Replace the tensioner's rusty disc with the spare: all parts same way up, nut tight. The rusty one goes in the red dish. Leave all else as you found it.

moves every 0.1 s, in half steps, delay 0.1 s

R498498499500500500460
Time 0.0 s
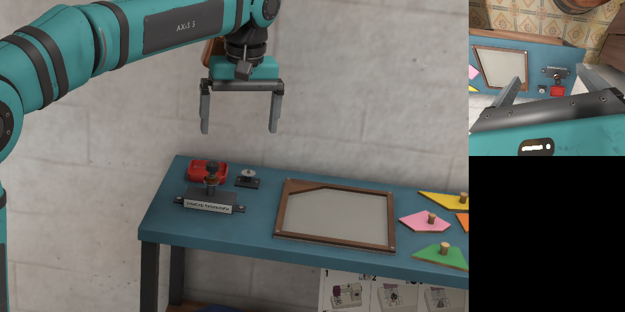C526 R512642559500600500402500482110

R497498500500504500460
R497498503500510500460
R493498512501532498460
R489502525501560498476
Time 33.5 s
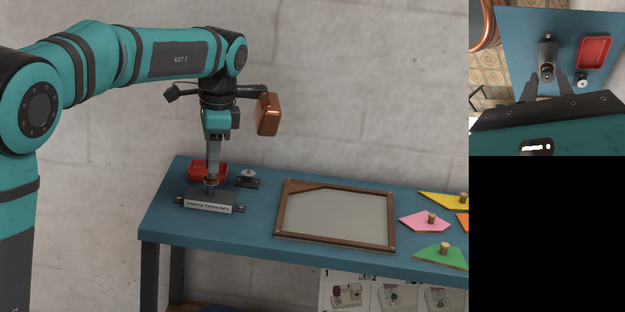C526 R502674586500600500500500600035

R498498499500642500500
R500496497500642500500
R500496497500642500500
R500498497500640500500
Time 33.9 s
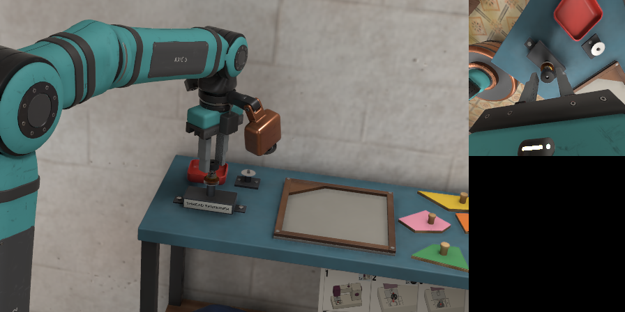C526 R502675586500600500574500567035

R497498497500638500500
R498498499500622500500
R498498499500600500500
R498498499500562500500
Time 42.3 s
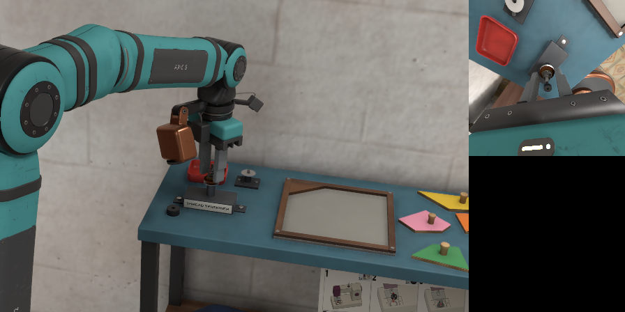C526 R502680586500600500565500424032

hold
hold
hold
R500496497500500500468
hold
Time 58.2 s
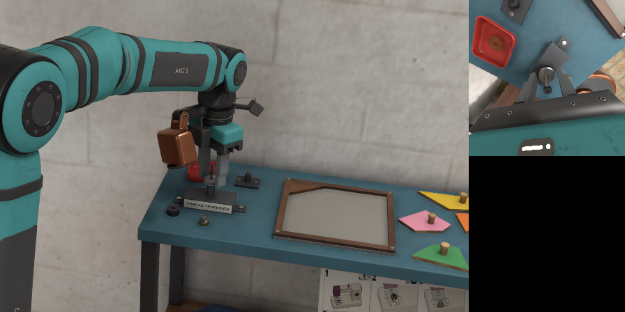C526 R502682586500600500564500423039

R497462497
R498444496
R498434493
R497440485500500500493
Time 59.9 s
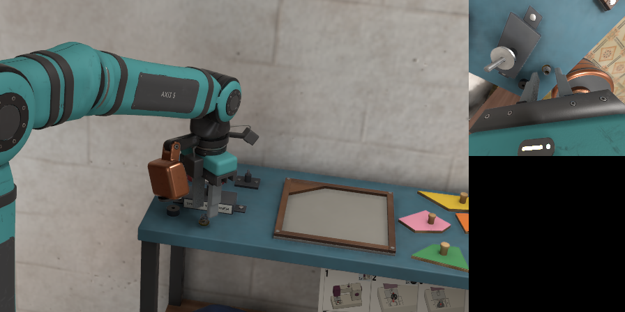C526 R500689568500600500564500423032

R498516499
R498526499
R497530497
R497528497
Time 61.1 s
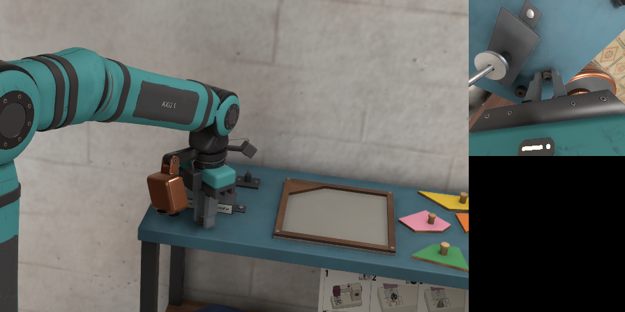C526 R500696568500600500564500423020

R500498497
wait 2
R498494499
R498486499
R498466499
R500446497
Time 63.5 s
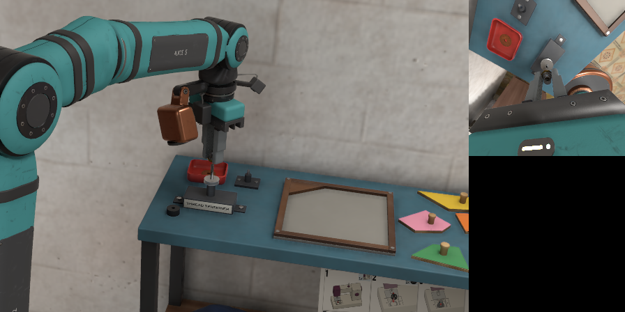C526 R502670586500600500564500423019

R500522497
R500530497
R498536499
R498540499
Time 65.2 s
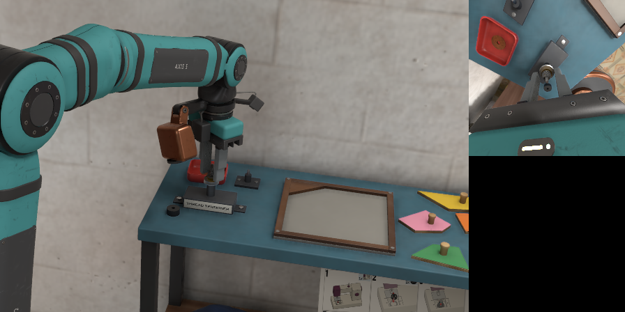C526 R502678586500600500564500423030

R481450489500500500506
R456486474
R435524462
R419562453
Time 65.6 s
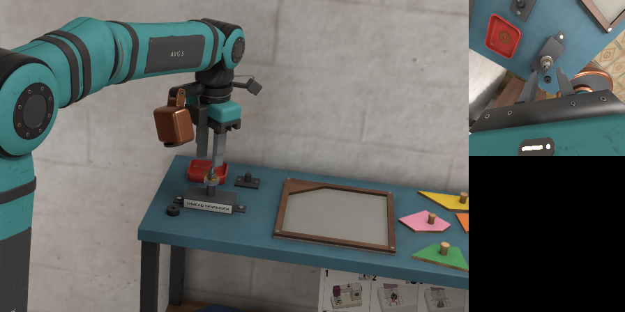C526 R499671585500600500564500423036

R421584455
R439588464
R460578477
R481552489
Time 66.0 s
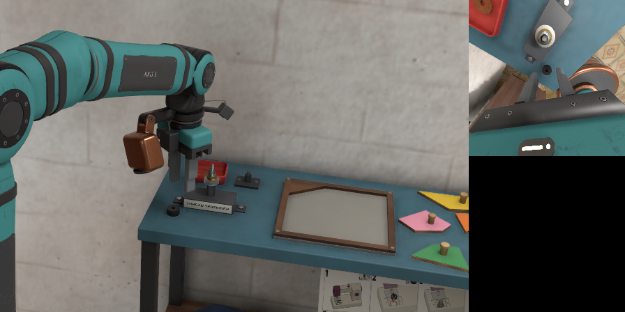C526 R487683577500600500564500424036

R492530494
hold
R500502497
hold
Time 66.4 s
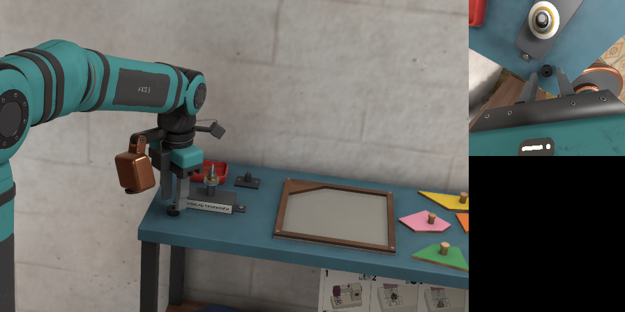C526 R485691576500600500564500423036

R498498499
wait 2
R498502499
R498508499
R498520499
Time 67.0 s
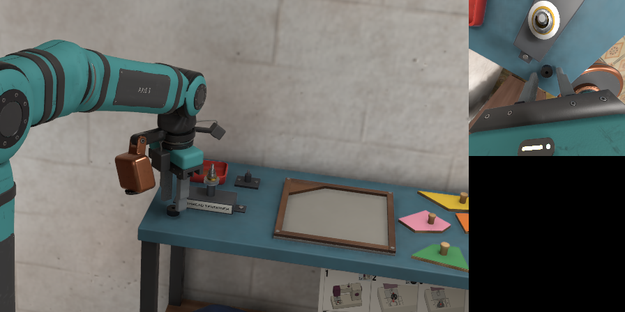C526 R485691576500600500564500423036

R497526497
R497522497
R498512499
hold
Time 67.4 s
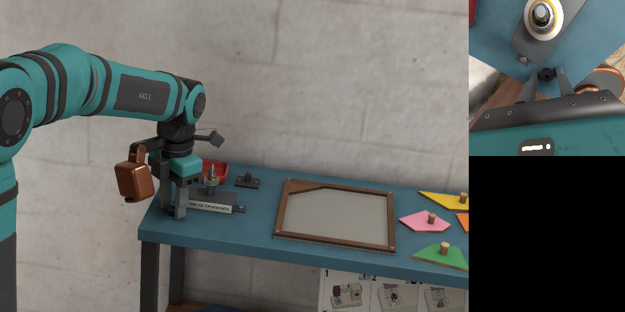C526 R484695576500600500564500423036

hold
R498498499500500500464
hold
hold
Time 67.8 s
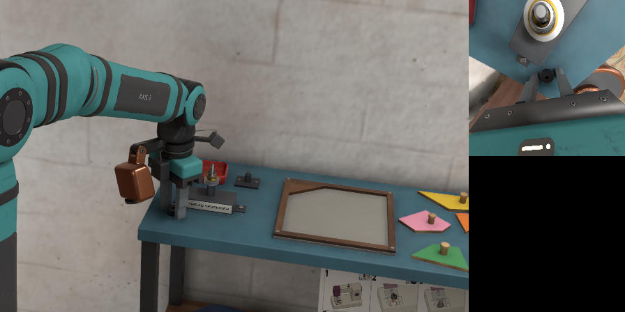C526 R484696576500600500564500423025

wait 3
R500492497
R500482497
R500458497
R503432500501498498500
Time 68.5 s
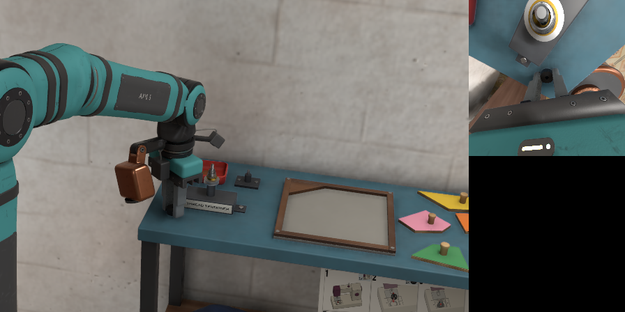C526 R484695576500600500564500424023

R518406510501492498500
R540394521500486500500
R567396535500478500500
R583410544500474500500
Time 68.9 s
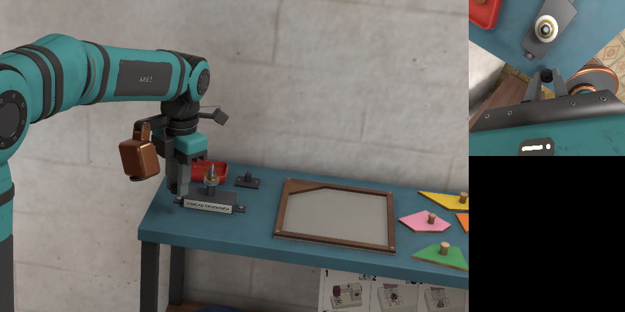C526 R487682578500600500567500426023

R579440543500476500500
R561472533500482500500
R534492518
R515500507501494498500
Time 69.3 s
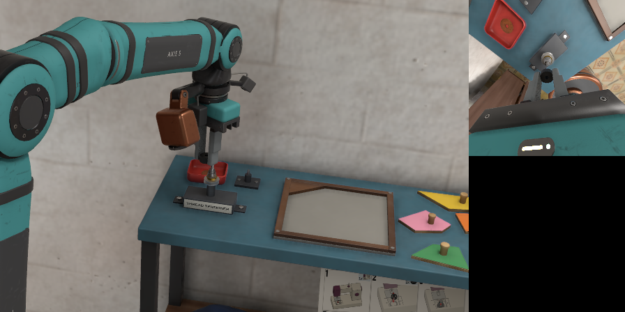C526 R499670584499600500576500435023

hold
hold
hold
hold
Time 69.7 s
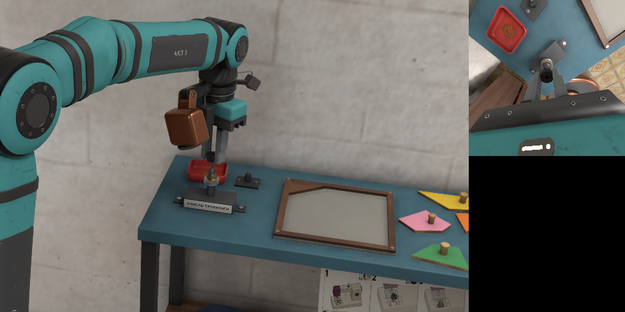C526 R502670586500600500578500438023

R500500497
R500506497
R500514497
R498520499
R498522499
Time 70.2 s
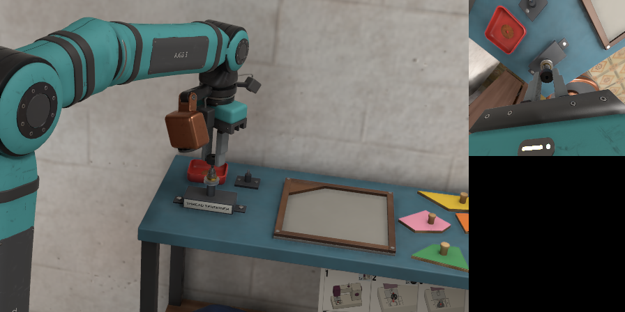C526 R502672586500600500578500438023

R498516499
hold
hold
R498500499500532500500
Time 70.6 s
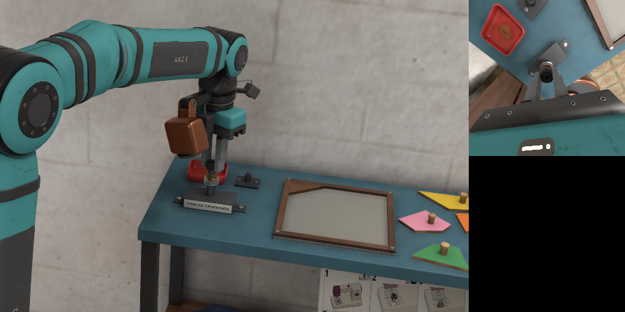C526 R502675586500600500578500438023

R498500499500568500500
R498500499500606500500
R500500497500626500500
R500500497500638500500
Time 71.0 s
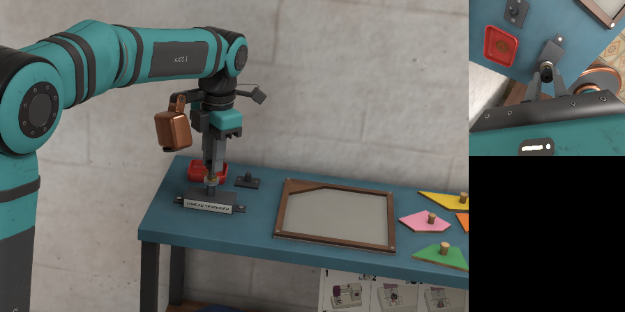C526 R502675586500600500548500412023

R500500497500642500500
R500500497500642500500
R498500496500642500500
R498500496500642500500
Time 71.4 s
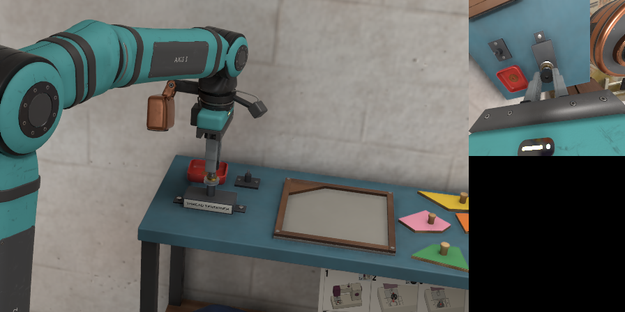C526 R502675586500600500468500405023

R498500496500642500500
R498500496500642500500
R498500496500642500500
R498500496500642500500
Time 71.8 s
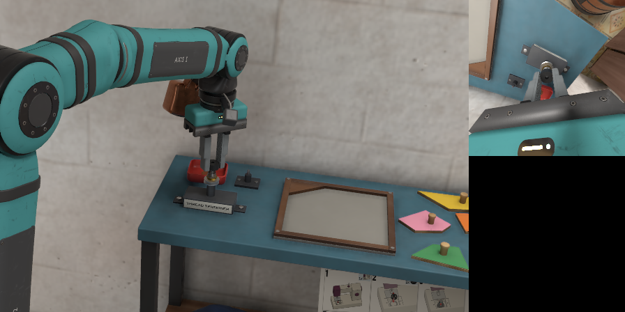C526 R502675586500600500409500459023

R498500496500642500500
R498500496500644500500
R497500497500644500500
R497500497500644500500
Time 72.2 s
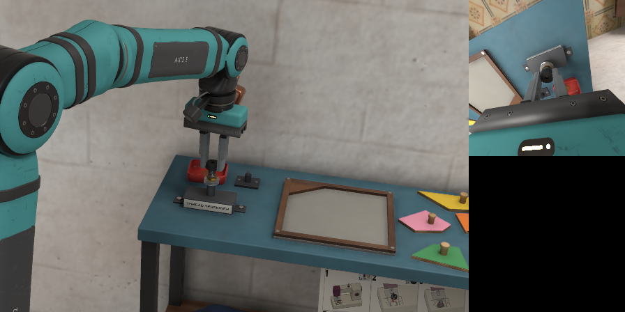C526 R502675586500600500409500541023

R497500497500642500500
R497500497500642500500
R497500497500642500500
R497500497500642500500
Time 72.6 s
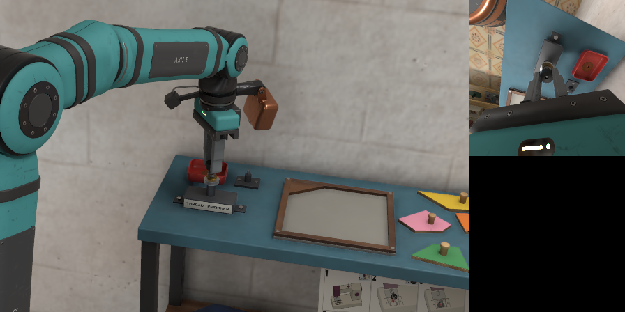C526 R502675586500600500469500595023

R497500497500642500500
R497500497500642500500
R497500497500642500500
R498500499500642500500
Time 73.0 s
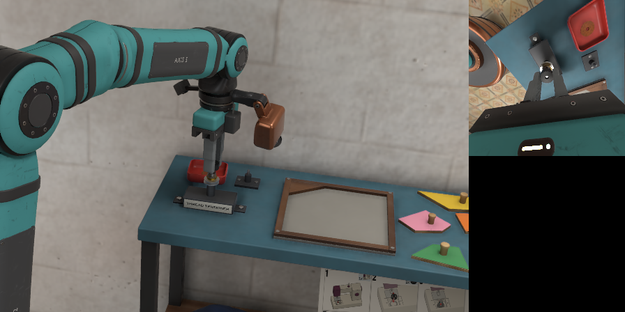C526 R502675586500600500549500587023

R498500499500642500500
R498500499500644500500
R498500499500640500500
R498500499500624500500
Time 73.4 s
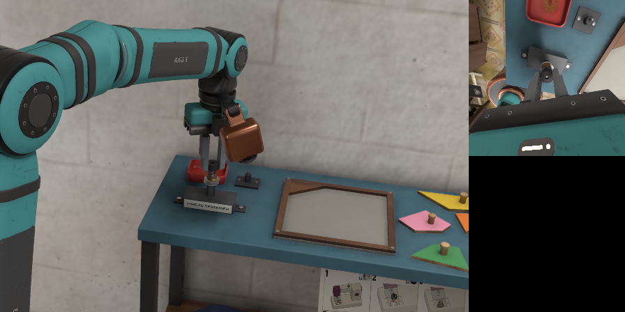C526 R502675586500600500598500522023

R498500499500602500500
R498500499500564500500
R498500499500532500500
hold
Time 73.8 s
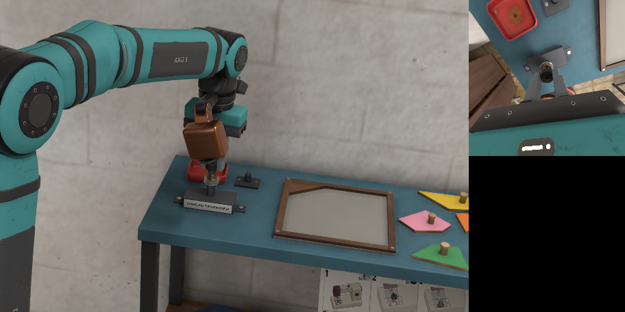C526 R502675586500600500595500470023

hold
hold
R497500497500468500512
R497500497500434500500
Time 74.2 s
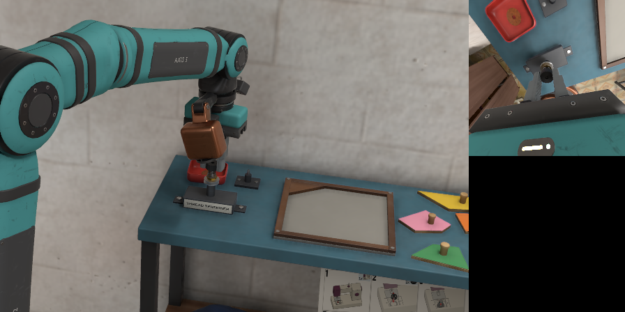C526 R502675586500600500594500466023

R498500496500394500500
R500496497500376500500
R500496497501364498500
R498496499501360498500
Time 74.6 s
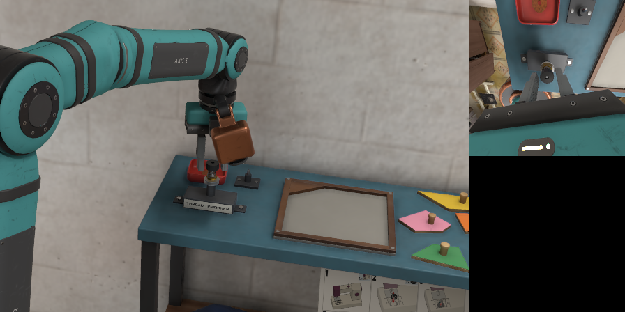C526 R502675586500600500597500525035

R497496497501358498500
R497496497500358500500
R498496499500358500500
R500498497500358500500
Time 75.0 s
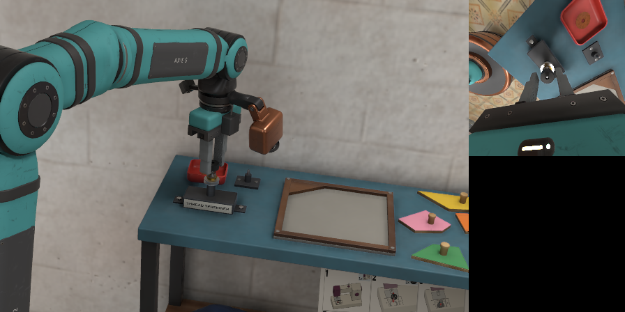C526 R502675586500600500547500588035

R500498497501360498500
R500498497501360498500
R498496499501360498500
R498496499500358500500
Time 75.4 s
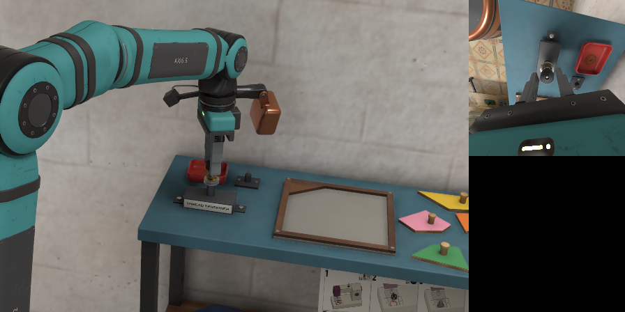C526 R502675586500600500476500597035

R498496499500358500500
R498496496500358500500
R500496497500360500500
R498496496500360500500
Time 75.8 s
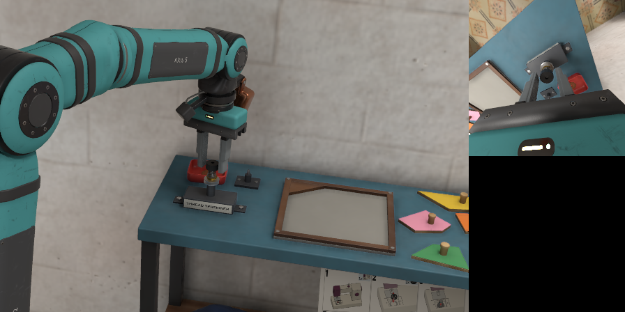C526 R502675586500600500407500538035

R498498499500360500500
R498498499500358500500
R498496499500358500500
R500496497500358500500
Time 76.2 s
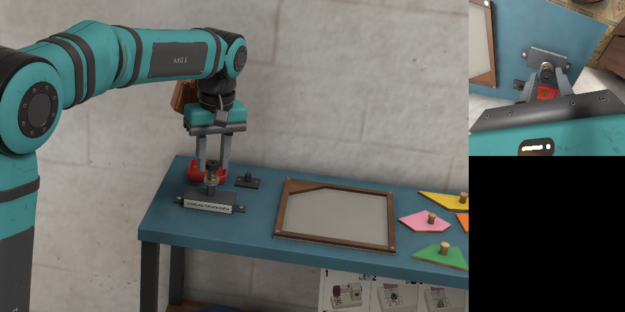C526 R502675586500600500410500457035

R500496497500360500500
R500498497500360500500
R498498499500360500500
R498496499500358500500
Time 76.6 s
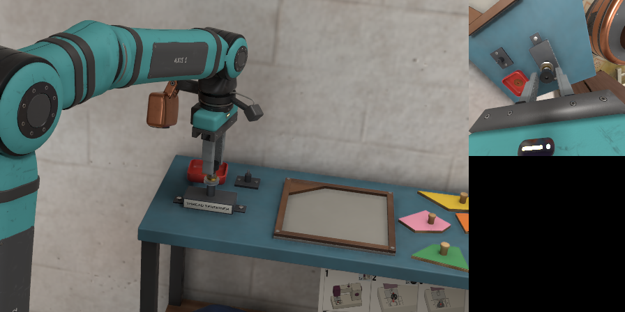C526 R502675586500600501471501404035

R498496499498358499500
R498496499498362499500
R497498497498378499500
R497498497500400500500
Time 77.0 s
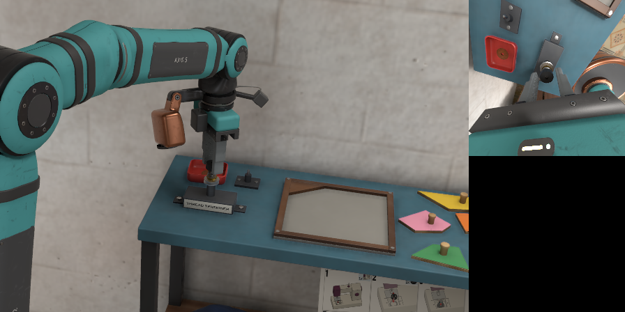C526 R502675586500600500543500410035

R497498497500436500500
R498496499
hold
R500496497500500500465
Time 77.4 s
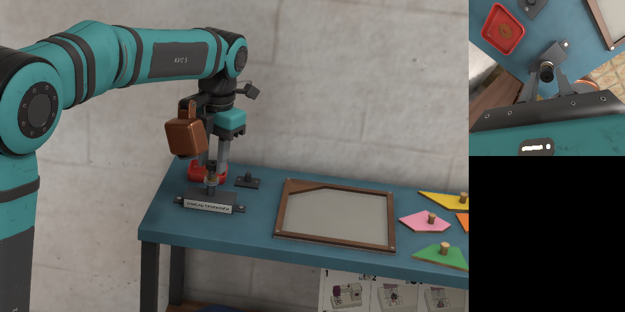C526 R502675586500600500579500439035

hold
hold
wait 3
R498498499500532500500
R498498499500568500500
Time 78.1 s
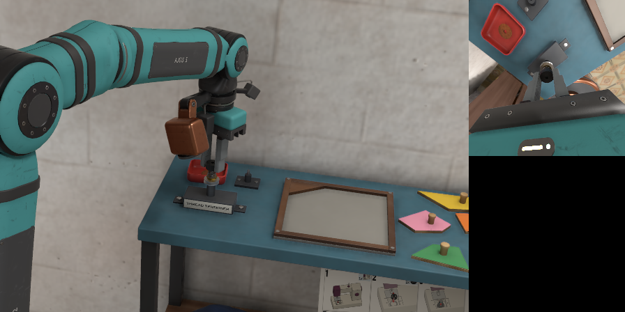C526 R502675586500600500579500438024

R498498499500606500500
R498498499500626500500
R498498499500636500500
R500498497500640500500
